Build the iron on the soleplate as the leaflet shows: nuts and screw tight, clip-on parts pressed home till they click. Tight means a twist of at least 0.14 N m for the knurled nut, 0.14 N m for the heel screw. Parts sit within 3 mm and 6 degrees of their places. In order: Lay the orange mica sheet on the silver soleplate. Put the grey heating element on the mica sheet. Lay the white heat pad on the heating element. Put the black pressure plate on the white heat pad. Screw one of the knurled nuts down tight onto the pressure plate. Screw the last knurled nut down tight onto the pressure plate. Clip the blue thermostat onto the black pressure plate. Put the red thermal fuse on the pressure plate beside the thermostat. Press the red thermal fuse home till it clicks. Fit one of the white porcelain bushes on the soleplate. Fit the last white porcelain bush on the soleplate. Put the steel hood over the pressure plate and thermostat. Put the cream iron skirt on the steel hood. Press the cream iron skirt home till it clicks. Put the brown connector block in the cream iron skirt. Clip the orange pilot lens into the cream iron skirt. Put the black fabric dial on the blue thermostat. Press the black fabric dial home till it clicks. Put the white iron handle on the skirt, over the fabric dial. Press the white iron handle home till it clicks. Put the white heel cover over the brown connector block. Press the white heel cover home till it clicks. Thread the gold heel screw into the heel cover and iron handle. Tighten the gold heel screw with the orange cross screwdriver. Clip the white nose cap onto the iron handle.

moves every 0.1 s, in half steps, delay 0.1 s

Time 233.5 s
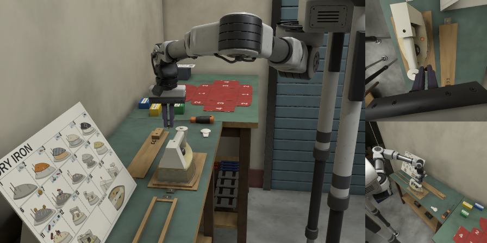C520 R488607539500600500400500503008e533526467

R520476405500462498500e584516447
R517488420500468498500e570510461
R514502439500476498500
R506514464500486500500
R502520486
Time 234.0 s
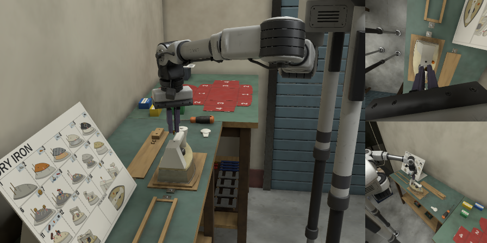C520 R493604518501600501403501476008e553527455

R500514498
R500506502
hold
R500500500
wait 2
R500506500
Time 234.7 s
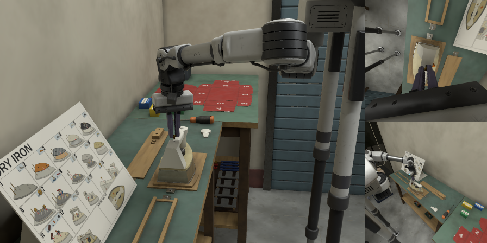C520 R493606518501600500403501475008e554528454

R500510500498500500500
R498512500
R500510500
R500510500
R500510500500504500500
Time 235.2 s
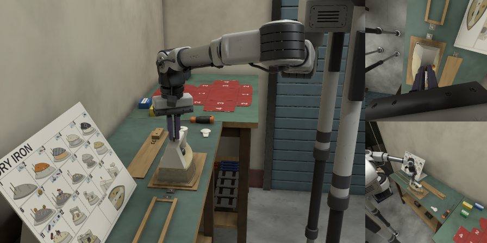C520 R493609518501600500403500475008e553529454

R500508500500524500500
R500504500500550500500
R500504500500582500500
R500504500500606498500
R500504500502618498500e499530492
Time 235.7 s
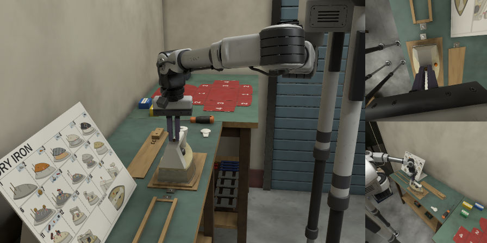C520 R493610518500600499401500516008e553531454

R500504500502622498500
R500504500502624500500
R500504500500624500500
R500504502500622500500
R500504502502622500500
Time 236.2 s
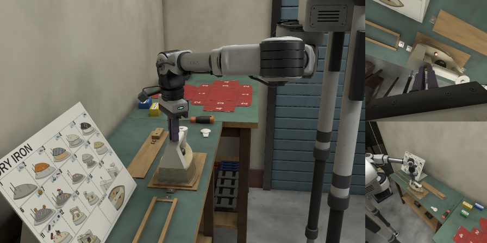C520 R493610518501600500467501594008e553536452

R500504502502622500500
R500504500502622500500e501524496
R500504500500624500500
R500504500500624500500
R500504502500622500500
